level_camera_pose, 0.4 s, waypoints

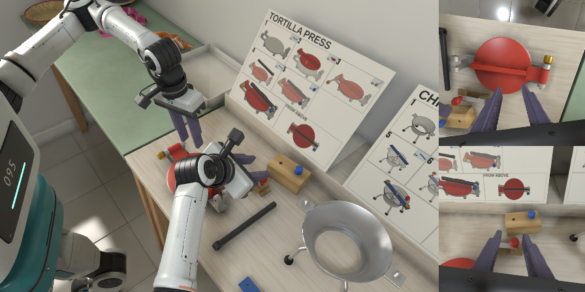R 94 620 486, 54 64 54, 60 16 -78, 43. L -78 610 575, 16 99 -1, -80 13 58, 41. Base. Camera 742, 0 74 67, 100 0 0
R524655371554564554560516422043 L481653394516599499420513558041 B500500500

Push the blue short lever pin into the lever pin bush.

R549663376565557550561500421043 L483651385512599510439500579041
